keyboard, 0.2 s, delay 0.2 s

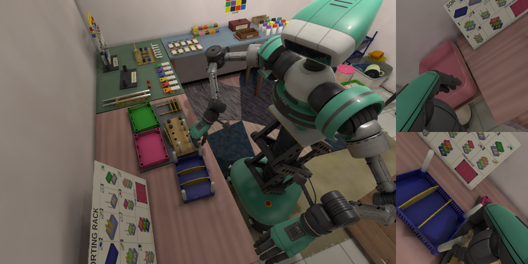R -24 786 594, -1 100 0, -86 -1 -50, 4, tips 15 33 124, 17 58 126, 7 46 62, -10 43 56, -22 41 51. L 203 671 147, 0 100 1, 94 0 34, 96, tips 15 12 123, 21 -106 124, 4 -106 125, -13 -107 122, -28 -104 102. Base. Camera 907, -3 76 65, 100 4 0

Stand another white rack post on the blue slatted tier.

R> f4 x4
